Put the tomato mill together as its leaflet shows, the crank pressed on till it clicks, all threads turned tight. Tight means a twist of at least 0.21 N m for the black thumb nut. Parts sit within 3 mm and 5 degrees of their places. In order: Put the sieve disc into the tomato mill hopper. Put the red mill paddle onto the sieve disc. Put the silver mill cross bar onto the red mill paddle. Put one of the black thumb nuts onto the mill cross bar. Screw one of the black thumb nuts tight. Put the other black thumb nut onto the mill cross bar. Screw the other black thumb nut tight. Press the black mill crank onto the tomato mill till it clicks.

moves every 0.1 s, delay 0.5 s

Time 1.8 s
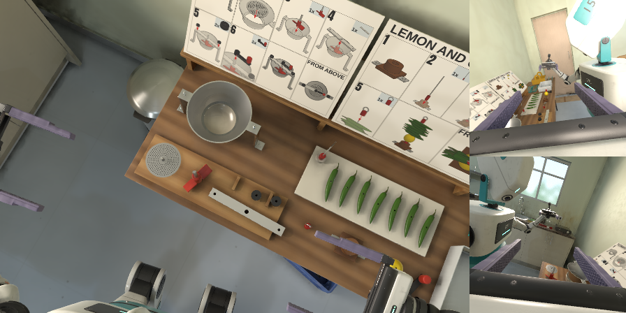C577 R531699241408507538537484592128e575755175 L421690284594507465465507407128e344746266

hold
R500498500 L500498500
R500493500e500493500 L500493500e500493500
R500486500e499486500 L500487500e500486499
R500481500e499480500 L500481500e500480499
R500476500e501477500 L500476500e500477501
R500473500e503474501 L500473500e500475503
R500476500e502477500 L500476500e500477502
R500480500e500480500 L500479500e500480500
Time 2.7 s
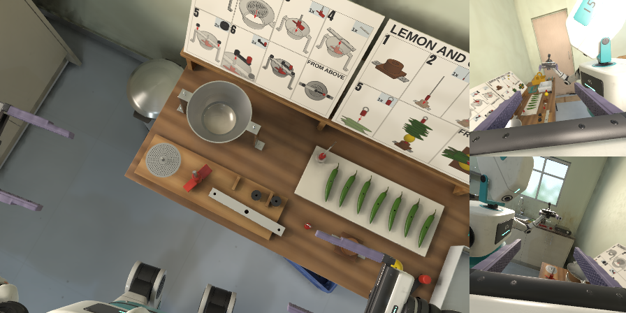C577 R531697241408507538537485592128e575754175 L421687284594507465465507407128e345745266

R500481500e499481500 L500480500e500481500
R500480500e500481500 L500480500e500481500
R500482500e500482500 L500482500e500482499
R500482500e499482500 L500483500e500482499
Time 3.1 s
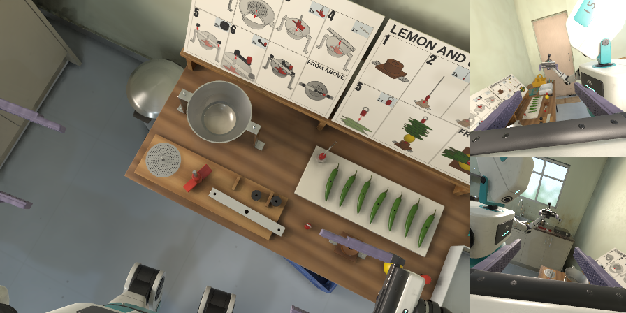C577 R531686241408507538537484592128e576744175 L421677284594507465465507407128e345735267

R500480500e500480500 L500480500e500480499
R500479500e500479500 L500479500e500479500
R500480500e500479500 L500479500e500480500
R500483500e499482499 L500483500e500482499
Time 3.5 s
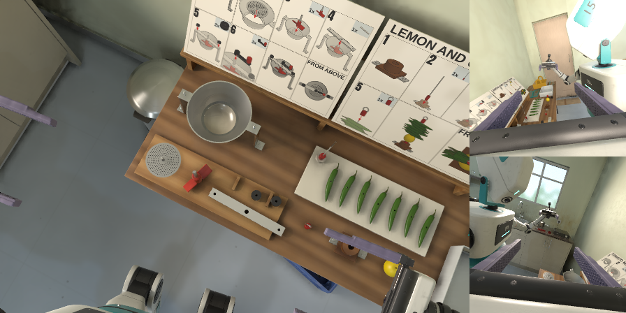C577 R531676241408507538537484592128e576733175 L421667284594507465465507407128e345724267

R500488500e497487499 L500488500e499486497
R500494500
L500499500
hold
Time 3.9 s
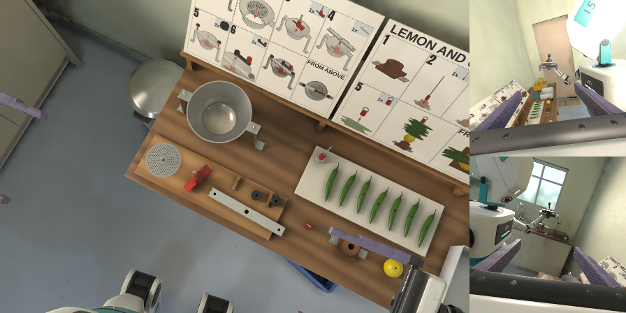C577 R531668241408507538537484592128e576726175 L421659284594507465465507407128e345717267

hold
hold
B500500499
B504500491
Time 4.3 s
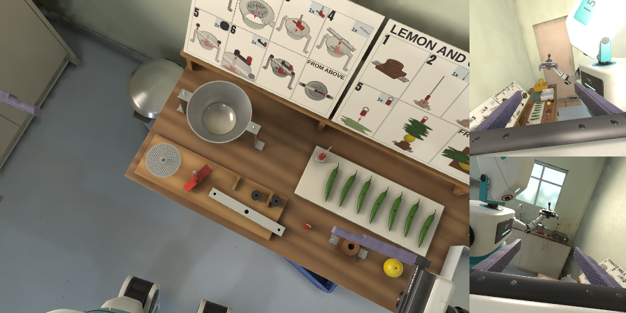C577 R531664241408507538537484592128e575720175 L421655284594507465465507407128e344711266

B512500475
B520499457
R502501501 L503501502 B525499446
B526499443
B523499449
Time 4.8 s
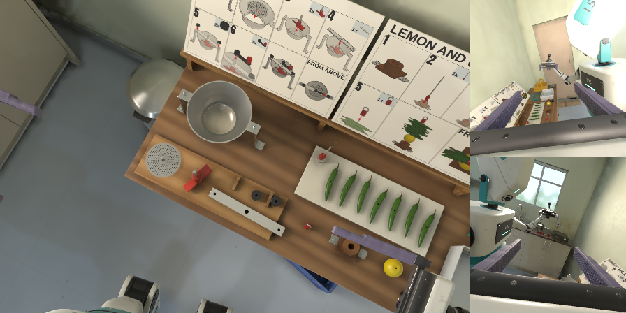C577 R531664241408507539537484592128e575720175 L421655284594507465465507407128e344711266

B517499463
B508499481
L498499499
R498499500 L497499499
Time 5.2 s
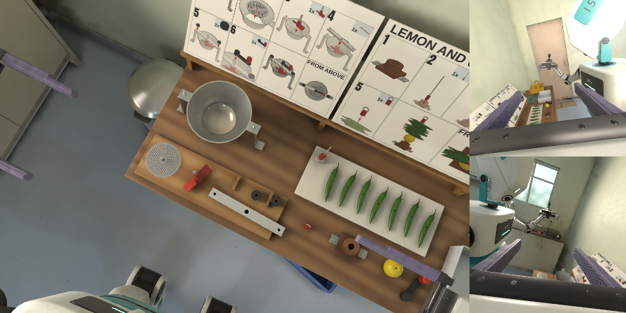C577 R542664237414507551549484585128e576720164 L439655295588507453452507412128e363711291

hold
hold
hold
hold
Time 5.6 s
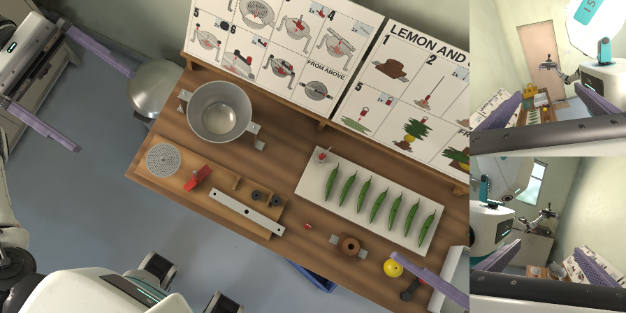C577 R550664234419507559557485580128e576720159 L453655301583507444444507417128e373711301

hold
L502508503500498502460
L504517507499495506460
L507528511499491509460
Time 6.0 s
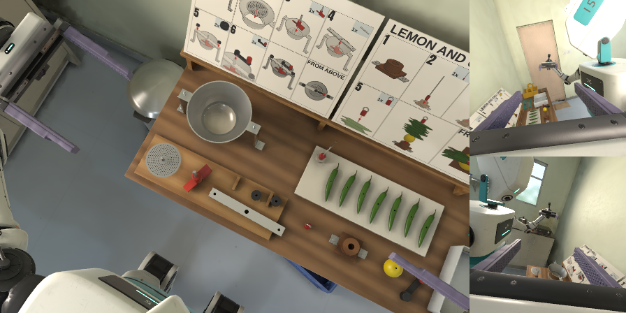C577 R549664234419507559557484581128e576720159 L451655300583507445444507417128e373711300

L509538515499488512500
L510544517499487514460
L510546518499486515460
L510547518499486516460
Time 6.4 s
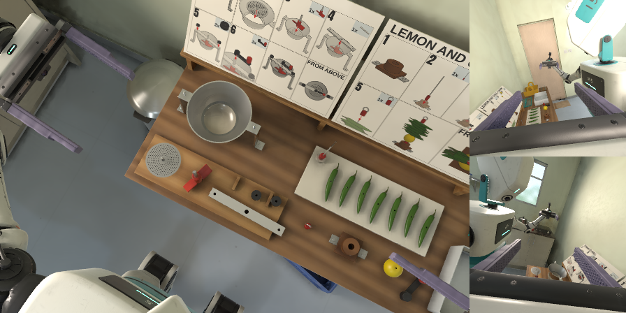C577 R549664234419507559557484581128e576720159 L452657301584509447446506416128e372712300

L509547518498486516473
L507547516498486515500
L506548514499486515500
L504548511499486515500
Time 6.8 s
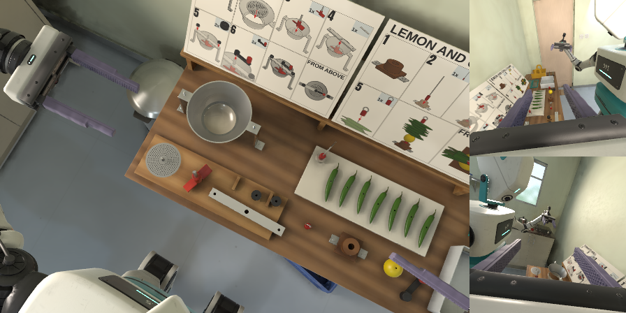C577 R549664234419507559557484581128e576720159 L456674308589524462462495408065e365713295

L502548509499486515500
L500549506499486515500e489493492
L498549503499486515500e492493494
L496550500498485515500e493493495
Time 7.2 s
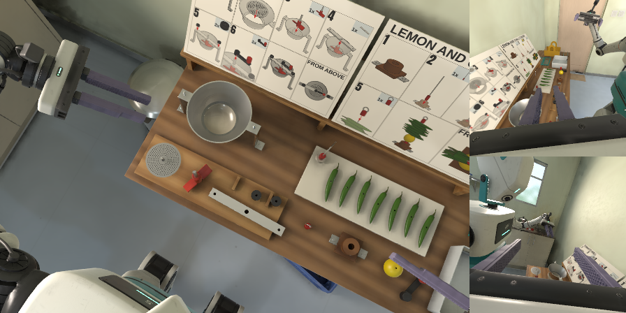C577 R549664234419507559557484581128e576720159 L460695315587544480484486402028e357712290

L495550497498485515500
L493550494499486516500
L491551492499486516500
L490552491499486515500
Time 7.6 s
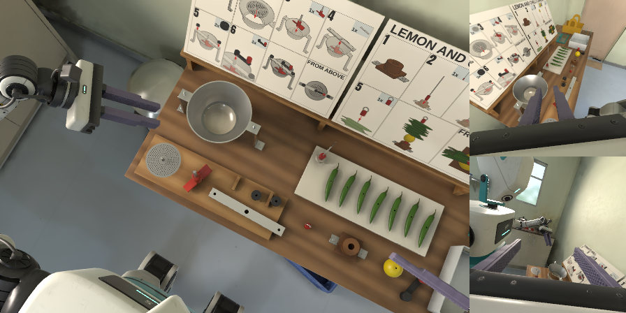C577 R549664234419507559557484581128e576720159 L460720319576565498512484402028e351708285

L490552491498486515500
L490549492498487514500
L492546493499489512500
L493545495499491510500
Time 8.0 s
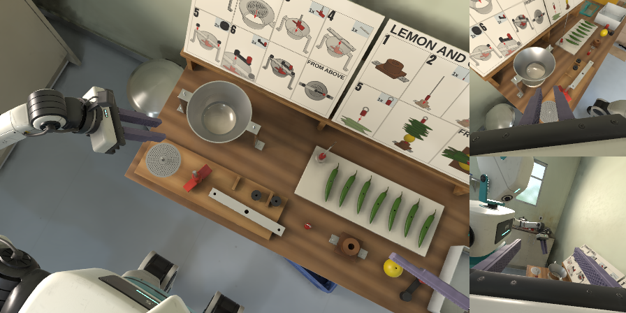C577 R549664234419507559557484581128e576720159 L458739317560579510533487407028e350707285

L495542497500493509500
L497533499500495506500
L499522500500496504500
L499511500
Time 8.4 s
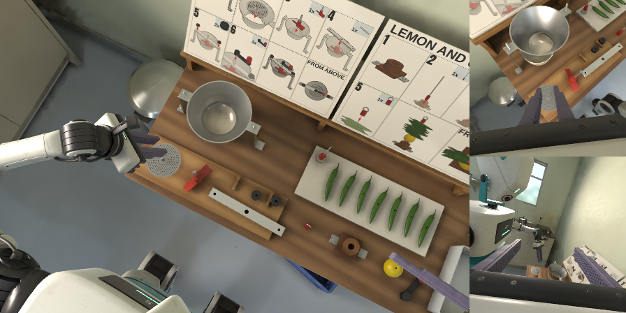C577 R549664234419507559557484581128e576720159 L454764313537591519555495417028e357717285

L500503500
hold
hold
L501506500
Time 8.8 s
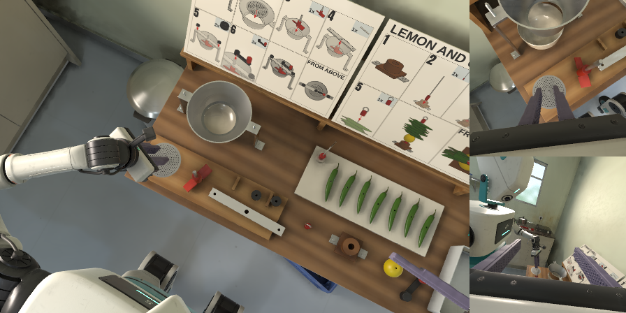C577 R549664234419507559557484581128e576720159 L452778312527594521562499422028e361724284

L502512499499501500500
L502515499
L501513501
L500508500
hold
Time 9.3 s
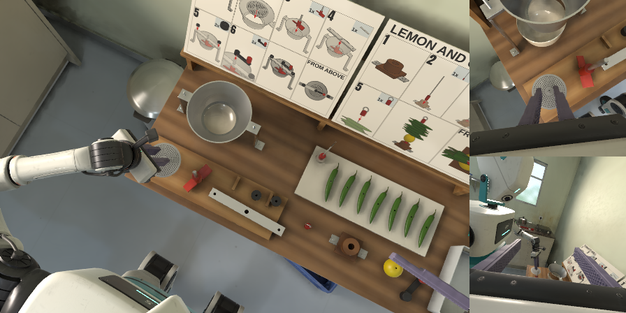C577 R549664234419507559557484581128e576720159 L452780312525594521563500422028e362726284

hold
L500500500500500499472
hold
hold
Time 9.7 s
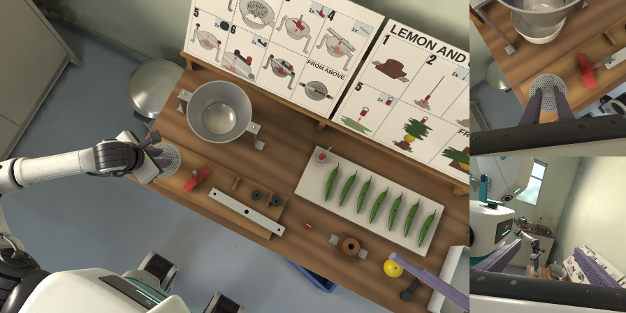C577 R549664234419507559557484581128e576720159 L453786312525595520562500422028e362728283

hold
hold
hold
hold
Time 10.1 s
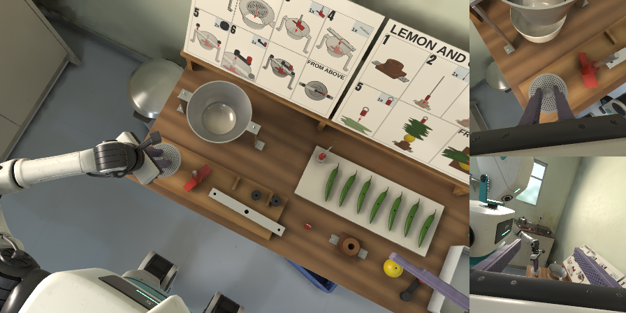C577 R549664234419507559557484581128e576720159 L453786312526594520562499422028e362728282

hold
L500492500
L500482500
L500472500500499500500
L500465500500498501500
L500458501500498501500
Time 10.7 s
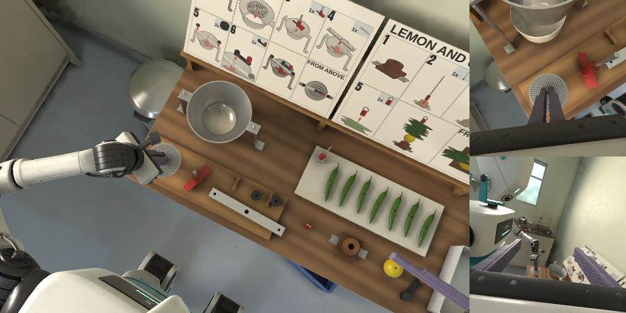C577 R549664234419507559557484581128e576720159 L453786312526594520562499422007e362727282

L501453501500497500500
L504451503500496500500
L510453507500496500500e525492523
L522464514500496500500e532485529
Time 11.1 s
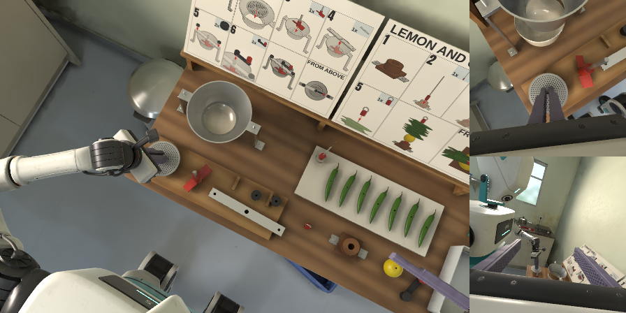C577 R549664234419507559557484581128e576720159 L453779312526594520563499422007e362726284

L533477521500496500500e536480531
L540489525500496500500e539484526
L542496527500496499500
L543499528501496499500
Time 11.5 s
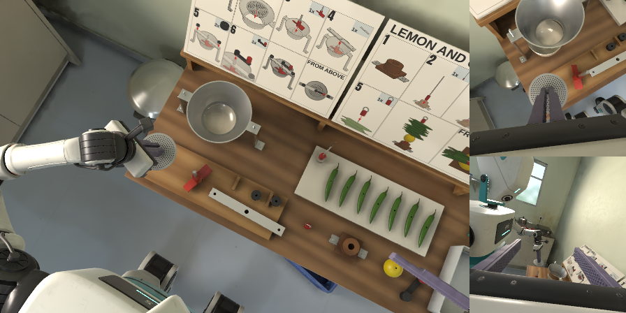C577 R549664234419507559557484581128e576720159 L454756313525594522567500426007e370721293

L543500527501496499500
L541501526501497499500
L536503524501497499500
L525507516
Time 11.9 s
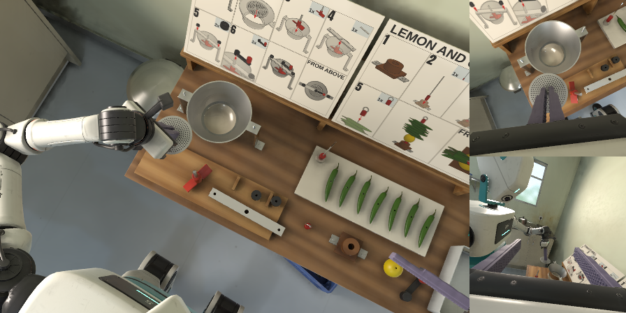C577 R549664234419507559557484581128e576720159 L466748321523595523571500429007e383715303

L513511508501499499500
L504508504
hold
L500500500
